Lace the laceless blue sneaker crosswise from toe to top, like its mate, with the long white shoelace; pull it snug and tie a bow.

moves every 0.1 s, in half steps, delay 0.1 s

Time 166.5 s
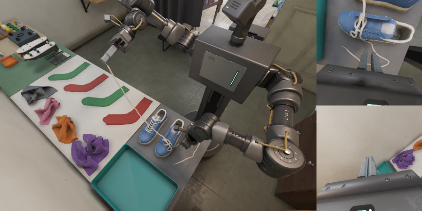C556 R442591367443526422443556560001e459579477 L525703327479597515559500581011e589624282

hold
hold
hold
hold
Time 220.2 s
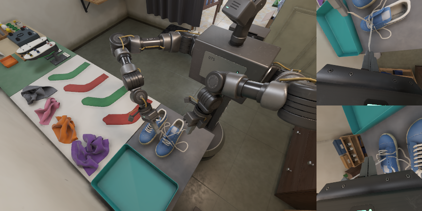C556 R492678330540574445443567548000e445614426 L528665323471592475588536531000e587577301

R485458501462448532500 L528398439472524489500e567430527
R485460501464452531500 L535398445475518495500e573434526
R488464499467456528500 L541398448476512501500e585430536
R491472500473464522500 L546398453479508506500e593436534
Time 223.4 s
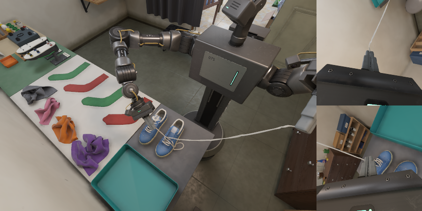C556 R487667330548565441415551487000e444610434 L569572283452557434583553485000e660549319

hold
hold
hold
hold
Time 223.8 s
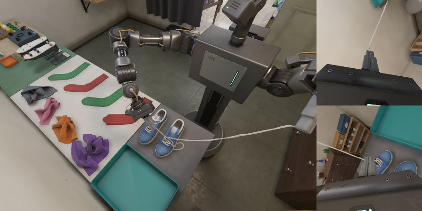C556 R487667330548565441415551487000e444610434 L569572283452557434583553485000e660549319

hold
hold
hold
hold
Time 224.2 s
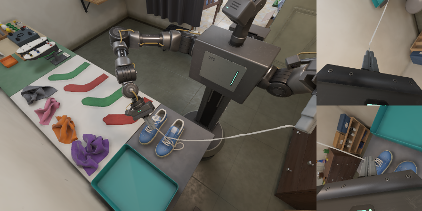C556 R487667330548565441415551487000e444610434 L569572283452557434583553485000e660549319

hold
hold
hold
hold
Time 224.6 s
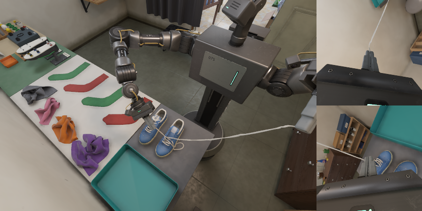C556 R487667330548565441415551487000e444610434 L569572283452557434583553485000e660549319

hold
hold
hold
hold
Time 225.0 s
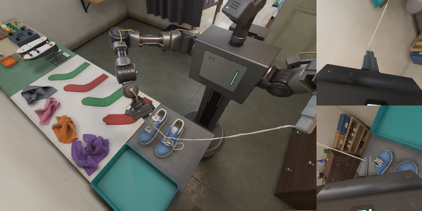C556 R487667330548565441415551487000e444610434 L569572283452557434583553485000e660549319

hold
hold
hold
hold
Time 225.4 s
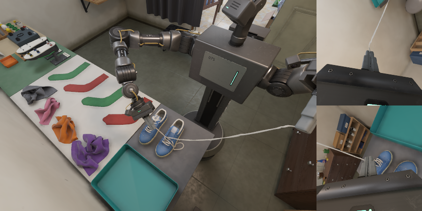C556 R487667330548565441415551487000e444610434 L569572283452557434583553485000e660549319

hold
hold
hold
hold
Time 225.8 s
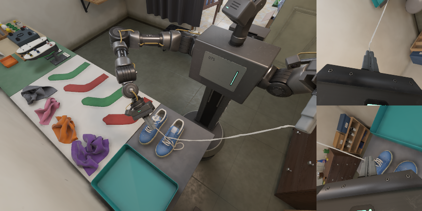C556 R487667330548565441415551487000e444610434 L569572283452557434583553485000e660549319

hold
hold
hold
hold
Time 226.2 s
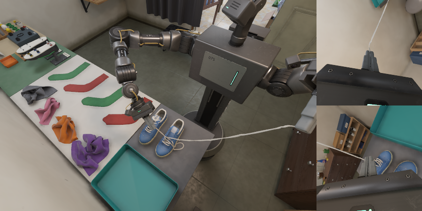C556 R487667330548565441415551487000e444610434 L569572283452557434583553485000e660549319

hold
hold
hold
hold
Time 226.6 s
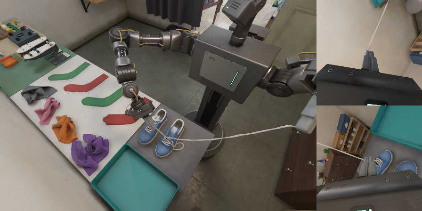C556 R487667330548565441415551487000e444610434 L569572283452557434583553485000e660549319

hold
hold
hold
L489500510496508497500
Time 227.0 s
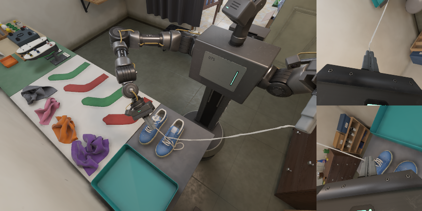C556 R487667330548565441415551487000e444610434 L569572283452557434583553485000e660549319

L477502521490518494500
L456504538484532490500
L440506550479544486500
L421506566472556480500e479498493
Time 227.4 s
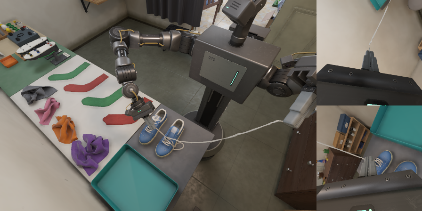C556 R487667330548565441415551487000e444610434 L564573287445555437583548470000e659550319

L411508576468564476500e465502484
L403510584465570475500e453506472
L402512585467572474500e442514460
L408520580469574478500e441520453
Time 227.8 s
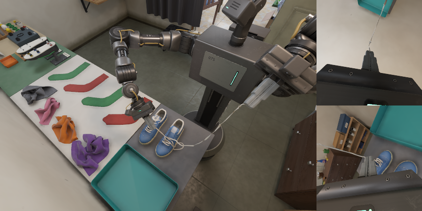C556 R487667331548565441415551487000e444610434 L546574302430553452566524429000e653550316

L417532575473574482500
L429550569478574487500
L444566562484576490500
L457586553491578496500
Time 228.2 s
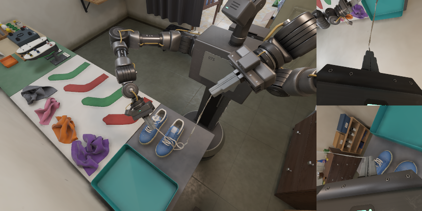C556 R487667330548565441415551487000e444610434 L531582316420557480527503404000e642554307

L472600547497576499500
L491606545501568502500e494590420
L510604551501558502500
L530598559500548500500
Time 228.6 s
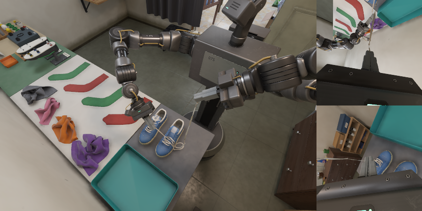C556 R487667330548565441415551487000e444610434 L526601326420557517479500402000e639569291

R501498502 L543594568500542500500
L551590571502536499500
L554588567502532499500e507548474
L558590567502532499500e506546477
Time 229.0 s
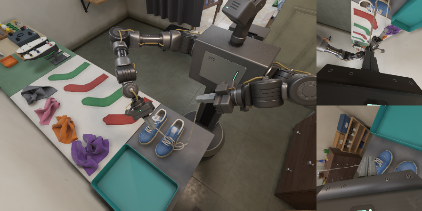C556 R487667330548565441415551487000e444610434 L534619339427557538453499411000e640582283

L558588563500532500500
L563588554500534500500
L562584538500532500500
L547562519502524499500
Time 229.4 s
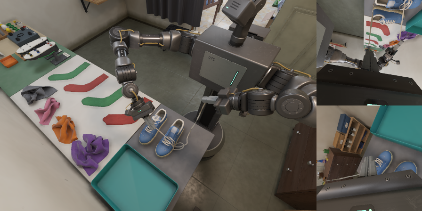C556 R487667330548565441415551487000e444610433 L545636350437557553436499424000e640592278

L529538504
L516522496499506498500e513512496
L513520496499506498500e514498502
L514522502499508498500e513462513
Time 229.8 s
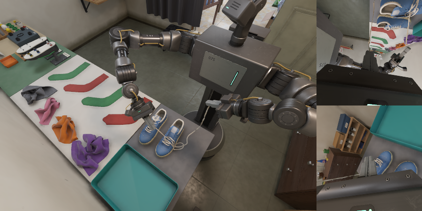C556 R487667330548565441415551487000e444610433 L551644351442557558429500429000e643600275

L514522497500506500500e514418533
L513520496500504500500e505394547
L513518491500504500500e497396553
L517532480500500500500e497440535
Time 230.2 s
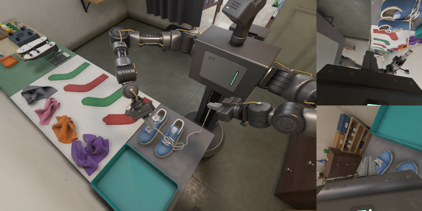C556 R487667330548565441415551487000e444610433 L554648351445557560426500432000e645587280

L521556458e521520492
L519580439500492500500e538588459
L505590426500484500500e539622449
L484588423500478500500e523620457
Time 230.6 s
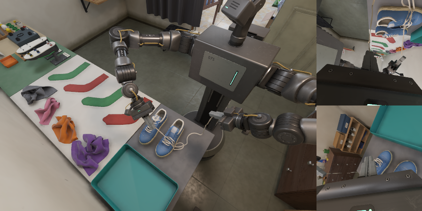C556 R487667330548565441415551487000e444610434 L557659343443557559428499431000e648587281

L464588428499476498500e506616463
L453588432499476498500e496612470
L447588430499476498500e487600478
L448586428500474500500e477574485
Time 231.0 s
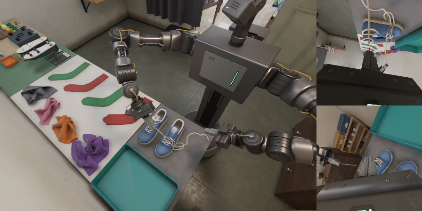C556 R487667330548565441415551487000e444610433 L550676329435557549440500420000e651610273

L446588428500472500500e465560488
L442588437498470496500
L435586445496468493500
L428584453495462489500
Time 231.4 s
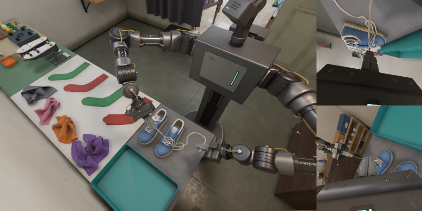C556 R487667330548565441415551487000e444610433 L540693315428559537455501411000e645623271

L424584460494458483500
L424580469495454476500
L426576472496450469500e356498516
L431570479496448460500
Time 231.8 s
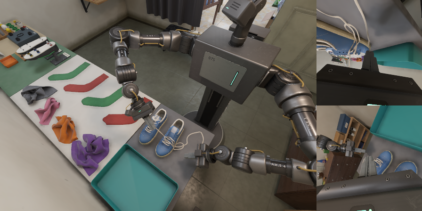C556 R487667330548565441415551487000e444610434 L526710307429569515482502402000e627631270

L437562482497450450500
L445554485500454442500
L454548485503462434500
L465538488504472433500
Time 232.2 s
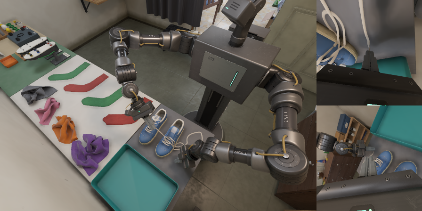C556 R487667330548565441415551487000e444610434 L514723304454589496513502401000e595627279

L471530492508484436500
L480520496507492447500
L486514498507496461500
L493508499504498478500
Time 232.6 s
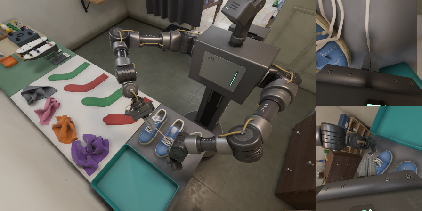C556 R487667330548565441415551487000e444610434 L509729302493600498524500403000e569627296

L497502499502500490500
hold
hold
hold
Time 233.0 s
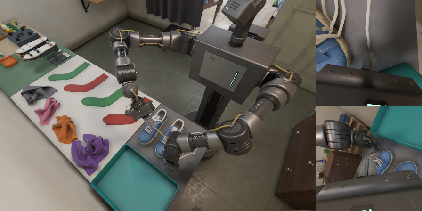C556 R487667330548565441415551487000e444610434 L508729302500600500524500403000e563629303

L499500498500500500514
hold
hold
hold
hold
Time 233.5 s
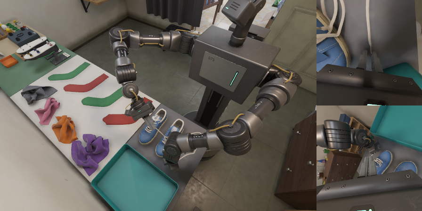C556 R487667330548565441415551487000e444610434 L508729302500600500524500403014e562629303

hold
L500498500
L500490500
L503480501501498502500
L506462504501494506500
L512446505502488513500
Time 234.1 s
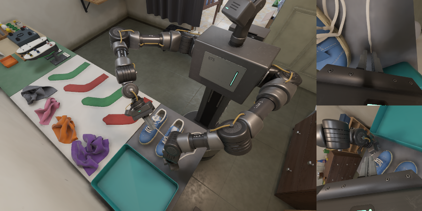C556 R487667330548565441415551487000e444610434 L508728302500600500524500403014e563628302

L519426511505478524500
L527410513508468534500
L534400519508458543500e621452415
L538394521511454548500e626458426
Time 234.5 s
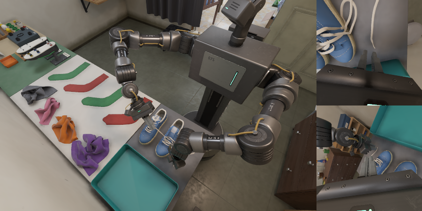C556 R487667330548565441415551487000e444610434 L511715304485599501537507407014e576619290

L532396529511454553500e618466441
L524404535511462553503
L506416544510474551500
L488426553504486549500
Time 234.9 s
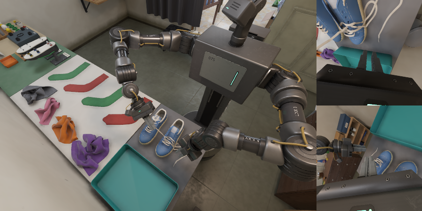C556 R487667330548565441415551487000e444610434 L518695309453588498556528422014e599612279

L465444564501502547500
L447454573496512545500
L436462579493520544500
L434462582491522545500e477576503
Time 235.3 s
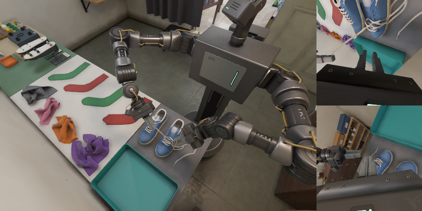C556 R487667330548565441415551487000e444610434 L512682320427569497546546424017e603616276

L441468574492522542500e486584503
L449472563493518535500e487588504
L462480546494514528500e494574505
L473486531496510520500e497554504
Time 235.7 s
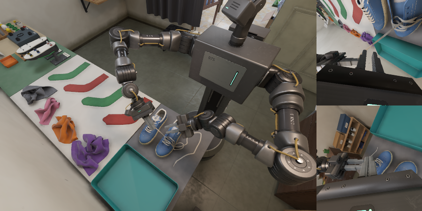C556 R487667330548565441415551487000e444610434 L501676335412547505523551417017e598630277

L486492516e501534502
Le500518500
hold
hold
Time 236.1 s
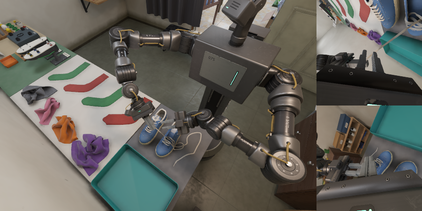C556 R487667330548565441415551487000e444610433 L497674339409540508515551415017e598637278

hold
hold
R500500500497502499500 L496498496
R500500500495504498500 L487494493
R501500502493504499500 L479488488
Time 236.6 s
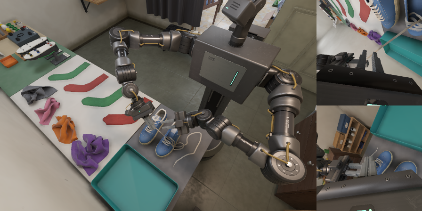C556 R487667330548565441415551487000e444610434 L497674339409540508515551415017e598638278

R499498503493504499500 L473484487498500501495
L470484486
R500498500 L471486487
L476492492
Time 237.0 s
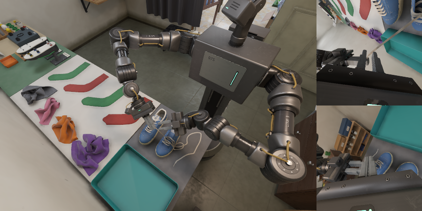C556 R487667331546562437415551487000e443612436 L492671336408539508514550415014e596635278

L479498495
L484502499
L489502501
hold
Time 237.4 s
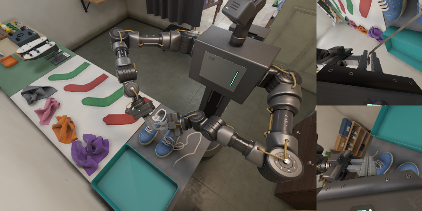C556 R487667330546562437415551487000e443612436 L488671335408539508514550415012e594635279

L497500499
L500500500e499494498
L500500500500500500488
hold
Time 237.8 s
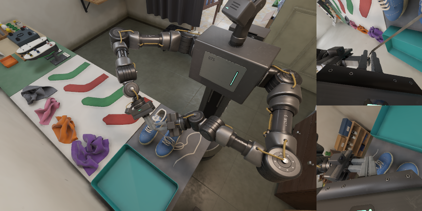C556 R487667330546562437415551487000e443612436 L487671335408539508514550415012e593635280

hold
hold
hold
hold
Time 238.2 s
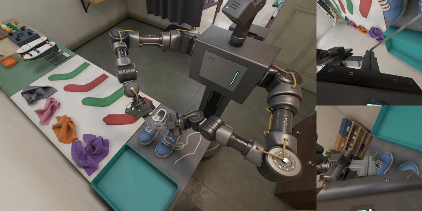C556 R487667330546562437415551487000e443612436 L487671335408539508514550415001e593634280

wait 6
R500500500500500500524
hold
hold
hold
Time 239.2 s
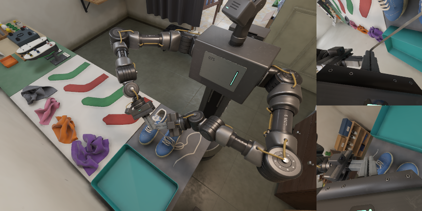C556 R487667330546562437415551487009e443612436 L487671335408539508514550415001e593634280

hold
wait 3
R498496505497502499500
R495492516493504499500
R488486530486508498500
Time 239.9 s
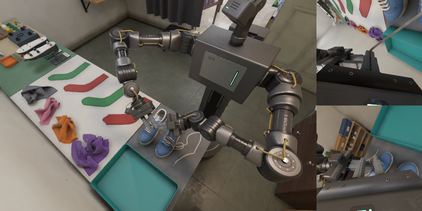C556 R487666330546562436415551487024e443612437 L487671335408539508514550415001e593634280

R482478545479512497500
R477472552473516496500e494526599
R477470556471516496500
R479474548474514497500
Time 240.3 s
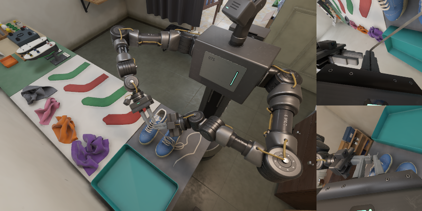C556 R484663338542552426415551487024e442616451 L487671335408539508514550415001e593634280

R486482538480512496500
R489488523487508497500
R496494511
hold
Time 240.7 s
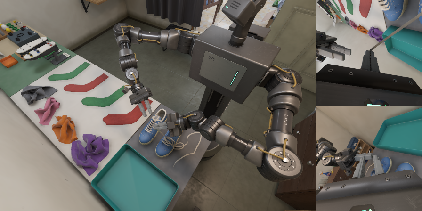C556 R480659346536540416415551488024e442621465 L487671335408539508514550415001e593634280

R502500499
hold
R499502503500500500490 L500500500502500499500
R496512515 L500502500507496496500
R492528533 L498506501513492494500
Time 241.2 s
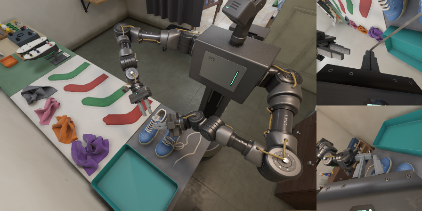C556 R480659346536540416415551487024e442621466 L487671335409540508514551415001e593634280

R487546555 L497510504521486489500
R482560572 L496514506532480484500
R483566573504500498500 L496518506540472478500
R486566565508500494500 L496524506547468474500
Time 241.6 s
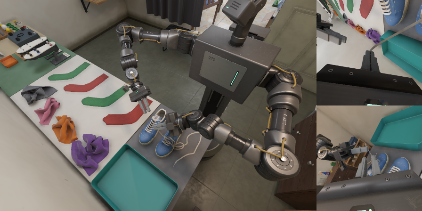C556 R478666355536540416415551488014e444626476 L487673335411544506525560424001e590633281

R492566542521502487500 L495524503551466472500e462478519
R496562518530504483500 L495528503553466471500e465484520
R501550502530502483500e489490470 L495524503553464471500
R500536500524502486500 L497526504553464471500
